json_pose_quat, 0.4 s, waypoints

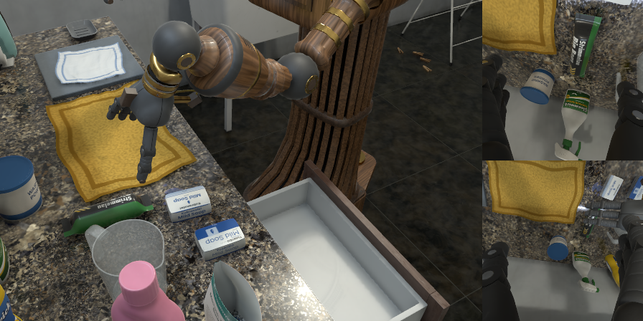R 666 30 1300, 0 0 -100, 0 100 0, 126, tips 0 -75 145, 23 74 147, 0 74 147, -23 74 147. L 730 172 1048, 29 -34 -89, 33 91 -24, 126, tips 0 76 145, 23 -74 147, 0 -74 147, -23 -74 147. Camera 1036 821 1625, -49 -55 -67, -74 67 0
{"right": {"position": [0.666, 0.030, 1.300], "rotation": [0.000, 0.000, -1.000, 0.000], "gripper": 0.126, "thumb": [0.000, -0.075, 0.145], "index": [0.023, 0.074, 0.147], "middle": [0.000, 0.074, 0.147], "ring": [-0.023, 0.074, 0.147]}, "left": {"position": [0.730, 0.172, 1.048], "rotation": [0.175, 0.146, 0.962, -0.152], "gripper": 0.126, "thumb": [0.000, 0.076, 0.145], "index": [0.023, -0.074, 0.147], "middle": [0.000, -0.074, 0.147], "ring": [-0.023, -0.074, 0.147]}}

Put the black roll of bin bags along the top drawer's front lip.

{"left": {"position": [0.738, 0.173, 1.026], "rotation": [0.176, 0.150, 0.961, -0.150], "gripper": 0.108, "thumb": [0.000, 0.064, 0.145], "index": [0.023, -0.062, 0.147], "middle": [0.000, -0.061, 0.147], "ring": [-0.023, -0.061, 0.147]}}
